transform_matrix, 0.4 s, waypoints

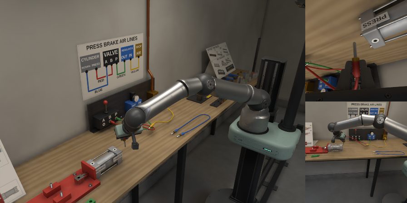R 636 -391 980, -29 -57 -77, 89 -45 0, 12. Camera 1304 294 1598, -71 -56 -42, -62 78 2
matrix: 0.341 0.894 -0.289 0.636 0.686 -0.447 -0.574 -0.391 -0.643 -0.003 -0.766 0.980; gripper: 0.012

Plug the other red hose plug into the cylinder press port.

matrix: 0.180 0.938 -0.296 0.672 0.479 -0.346 -0.807 -0.414 -0.859 0.003 -0.512 0.991; gripper: 0.000
